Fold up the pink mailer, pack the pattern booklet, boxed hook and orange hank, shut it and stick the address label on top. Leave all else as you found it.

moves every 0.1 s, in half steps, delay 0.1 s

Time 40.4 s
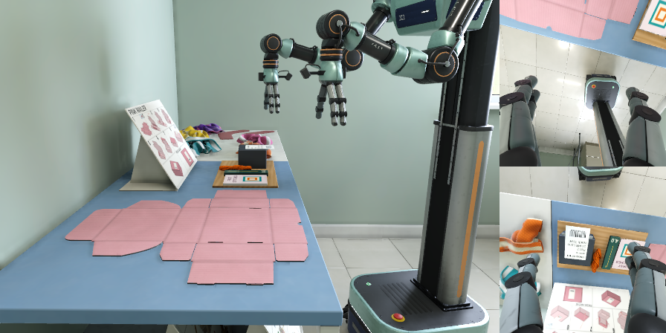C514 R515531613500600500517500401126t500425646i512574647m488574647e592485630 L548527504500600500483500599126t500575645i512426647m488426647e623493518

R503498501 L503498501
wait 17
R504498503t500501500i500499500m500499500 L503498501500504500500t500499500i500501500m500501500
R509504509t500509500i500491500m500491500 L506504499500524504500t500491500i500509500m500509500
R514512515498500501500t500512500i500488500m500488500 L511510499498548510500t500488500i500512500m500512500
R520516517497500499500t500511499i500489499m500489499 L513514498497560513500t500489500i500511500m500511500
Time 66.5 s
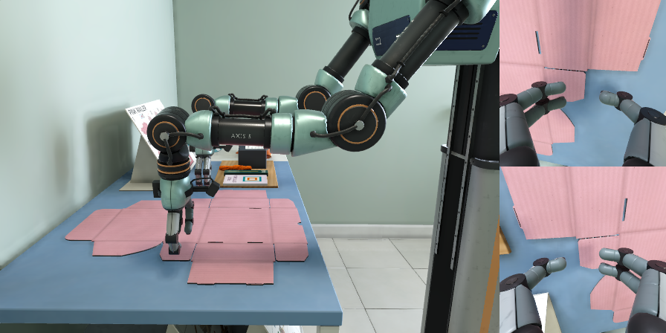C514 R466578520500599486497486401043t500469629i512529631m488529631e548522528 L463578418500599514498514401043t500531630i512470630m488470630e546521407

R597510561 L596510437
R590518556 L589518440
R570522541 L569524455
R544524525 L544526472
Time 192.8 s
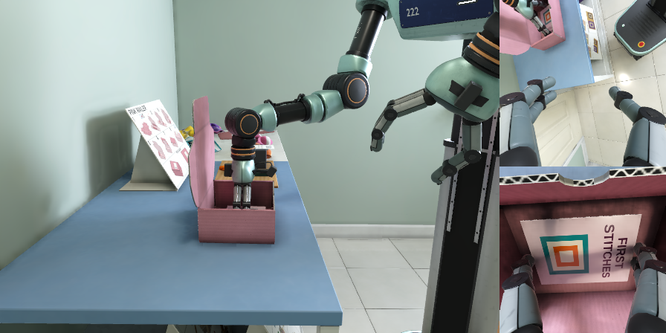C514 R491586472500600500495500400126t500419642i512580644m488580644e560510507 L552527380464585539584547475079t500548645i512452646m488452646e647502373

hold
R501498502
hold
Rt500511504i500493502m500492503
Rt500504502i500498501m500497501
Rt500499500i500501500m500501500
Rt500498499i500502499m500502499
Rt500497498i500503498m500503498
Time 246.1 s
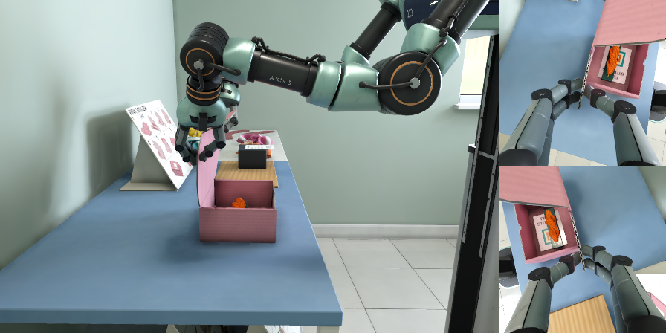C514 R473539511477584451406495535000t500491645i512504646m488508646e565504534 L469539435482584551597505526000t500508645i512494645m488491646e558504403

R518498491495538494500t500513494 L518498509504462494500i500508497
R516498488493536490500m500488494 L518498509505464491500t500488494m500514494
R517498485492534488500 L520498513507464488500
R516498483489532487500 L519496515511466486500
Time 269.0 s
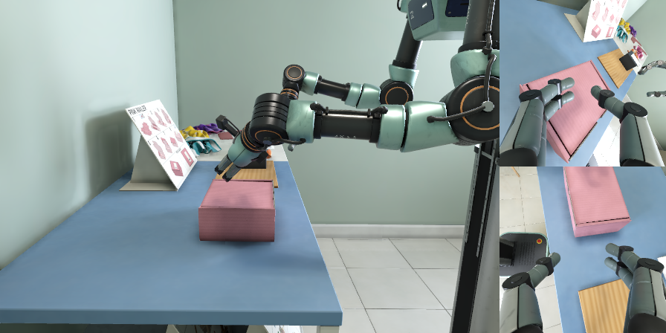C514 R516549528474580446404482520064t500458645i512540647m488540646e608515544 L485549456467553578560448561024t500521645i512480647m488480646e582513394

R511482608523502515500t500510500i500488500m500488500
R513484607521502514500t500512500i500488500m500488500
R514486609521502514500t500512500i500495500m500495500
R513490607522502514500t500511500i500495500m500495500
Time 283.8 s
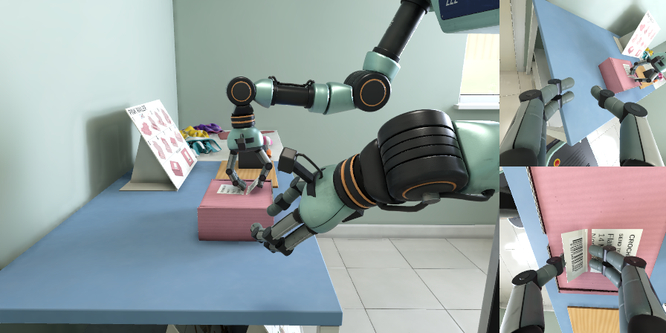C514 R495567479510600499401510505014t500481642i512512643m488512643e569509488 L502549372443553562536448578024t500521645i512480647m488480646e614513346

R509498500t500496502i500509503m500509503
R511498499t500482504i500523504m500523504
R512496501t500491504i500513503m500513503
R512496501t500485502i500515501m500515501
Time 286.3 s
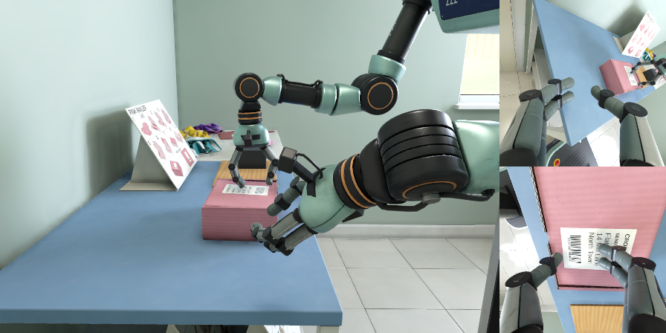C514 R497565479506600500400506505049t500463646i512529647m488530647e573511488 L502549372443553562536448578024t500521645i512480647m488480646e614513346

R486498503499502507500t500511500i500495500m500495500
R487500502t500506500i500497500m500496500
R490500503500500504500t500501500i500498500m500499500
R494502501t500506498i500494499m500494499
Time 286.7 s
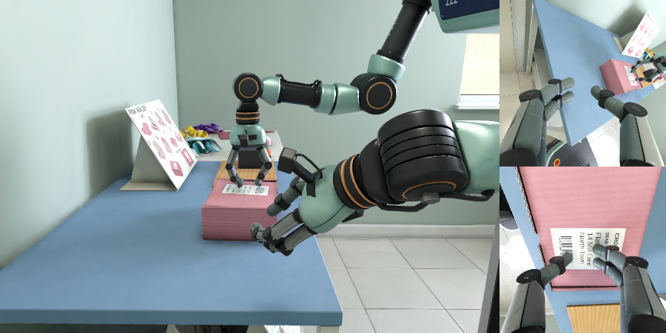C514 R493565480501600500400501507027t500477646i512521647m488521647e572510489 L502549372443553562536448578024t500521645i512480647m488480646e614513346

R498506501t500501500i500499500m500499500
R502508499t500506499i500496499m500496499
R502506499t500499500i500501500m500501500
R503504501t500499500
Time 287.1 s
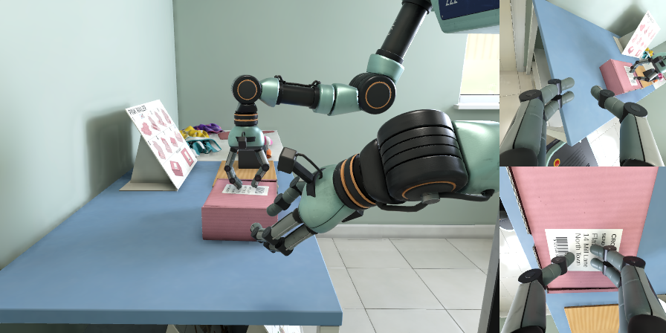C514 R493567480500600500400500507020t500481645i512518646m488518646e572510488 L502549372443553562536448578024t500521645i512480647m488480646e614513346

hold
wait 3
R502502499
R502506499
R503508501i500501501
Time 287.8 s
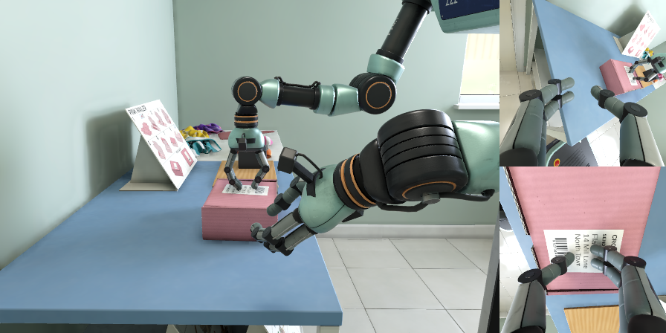C514 R492567480500600500400500507022t500479645i512518646m488519646e572510488 L502549372443553562536448578024t500521645i512480647m488480646e614513347

R503506501t500491501i500512501m500511501
R503504501t500482501i500524501m500523501
Rt500476500i500536499m500535499
Rt500480500i500538498m500537498
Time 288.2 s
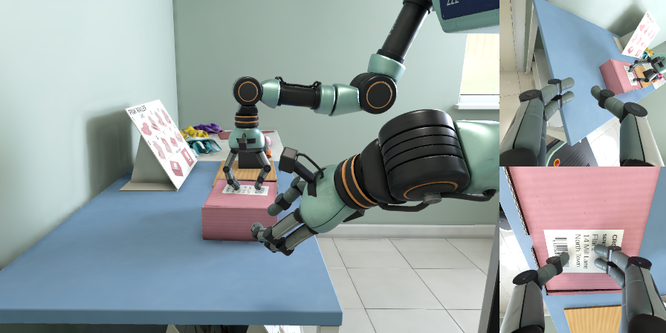C514 R493567480500600500400500507045t500467646i512529646m488529646e572510488 L502549372443553562536448578024t500521645i512480647m488480646e614513347

Ri500532497m500531497
R503504501i500521497m500520497
Ri500506499m500504500
Ri500495501m500491502
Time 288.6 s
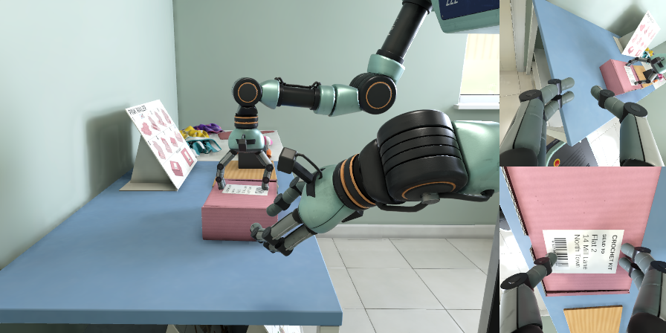C514 R492568480500600500400500507096t500452646i512565643m488564643e572510488 L502549372443553562536448578024t500521645i512480647m488480646e614513347

R503500501t500499500i500486503m500485503
R504502500i500486503m500483503
R504504500i500490502m500484502
Ri500493501m500485502
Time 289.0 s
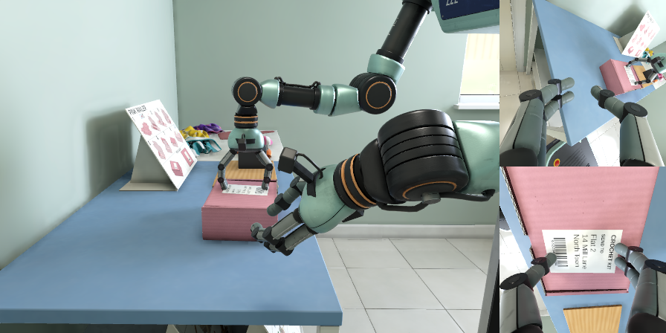C514 R492567480499600500400499507085t500451646i512553646m488553646e572510488 L502549372443553562536448578024t500521645i512480647m488480646e614513347

Ri500493500m500488501
Ri500493501m500488501
R507506501
Ri500495501
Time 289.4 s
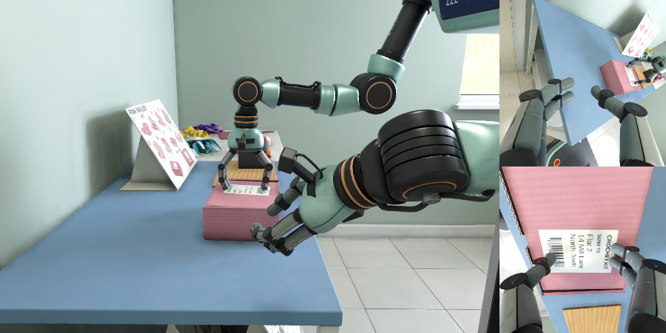C514 R492567480498600500400498507079t500451646i512548647m488547647e572510488 L502549372443553562536448578024t500521645i512480647m488480646e614513347

Ri500496500
hold
Rm500494500
Ri500497500
Rm500495500
R509494500498500496500t500492500i500506501m500504501
R512472496496500497500t500484499i500517500m500515501
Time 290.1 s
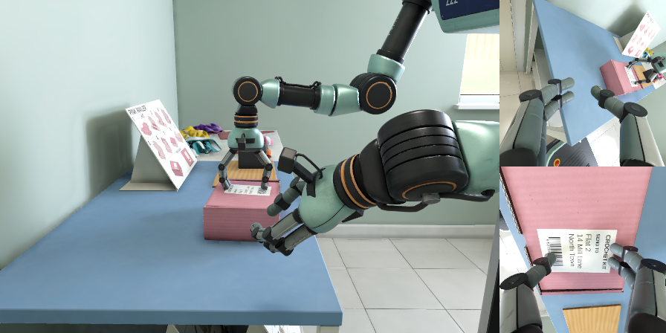C514 R492567480499600500400499507081t500449646i512548647m488547647e572511488 L502549372443553562536448578024t500521645i512480647m488480646e614513347

R515450486492496502500t500485500i500518500m500517501
R525438470482488509500i500511499m500513499
R540436454473484513500t500497500i500503500
R549434445470480515500m500502499
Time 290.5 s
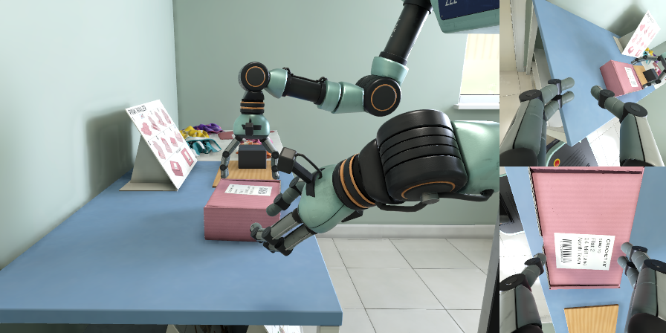C514 R497556473494599488400494500112t500435646i512565647m488563647e578513490 L502549372443553562536448578024t500521645i512480647m488480646e614513346

R551434441468478516500i500499500
R550436439464478518500
R540448451470484512500
R521474474485492505500
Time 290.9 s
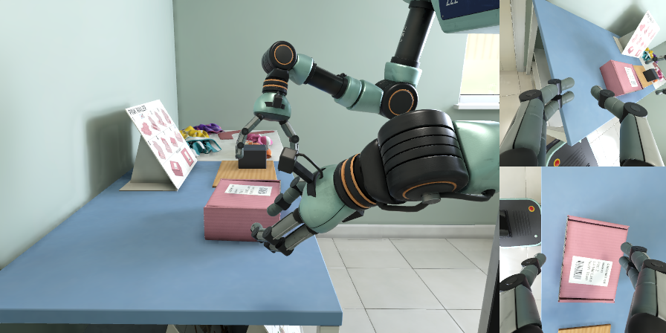C514 R506543461486593466402481489112t500435646i512564647m488564647e589515493 L502549372443553562536448578024t500521645i512480647m488480646e614513346

hold
hold
hold
hold
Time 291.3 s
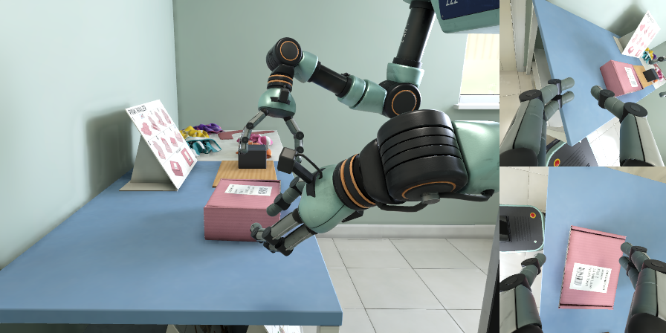C514 R507543460486592464403481488112t500435646i512564647m488564647e589515493 L502549372443553562536448578024t500521645i512480647m488480646e614513347

hold
hold
hold
hold
hold
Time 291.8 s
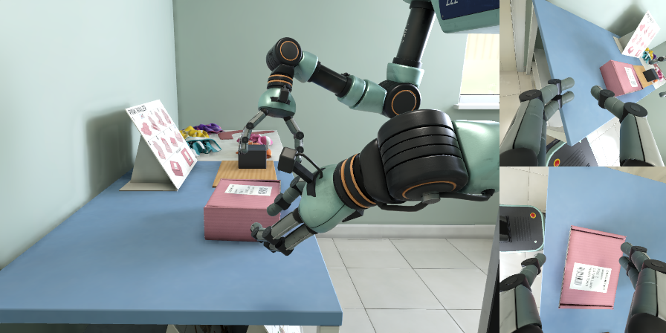C514 R507542460486592464403481488112t500435646i512564647m488564647e589515493 L502549372443553562536448578024t500521645i512480647m488480646e614513347

hold
hold
hold
hold
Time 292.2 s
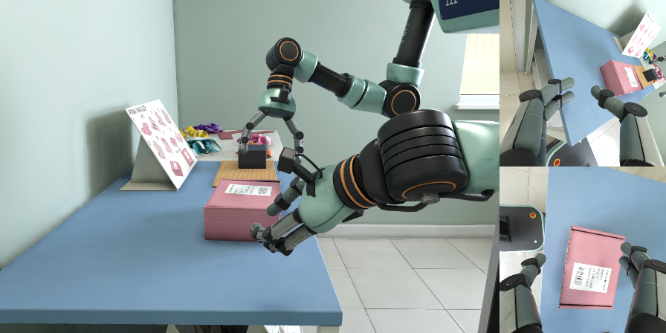C514 R507543460486592464403481488112t500435646i512564647m488564647e589515493 L502549372443553562536448578024t500521645i512480647m488480646e614513347

hold
hold
hold
hold
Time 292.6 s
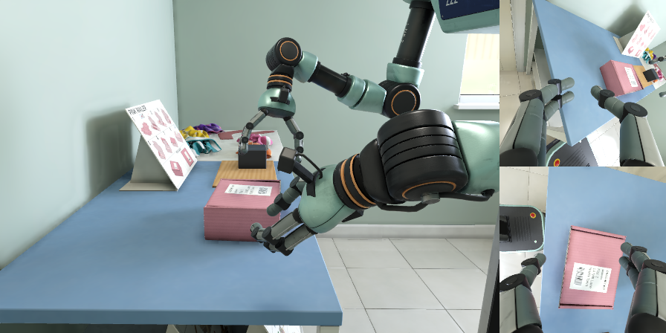C514 R507542460486592464403481488112t500435646i512564647m488564647e589515493 L502549372443553562536448578024t500521645i512480647m488480646e614513347

done
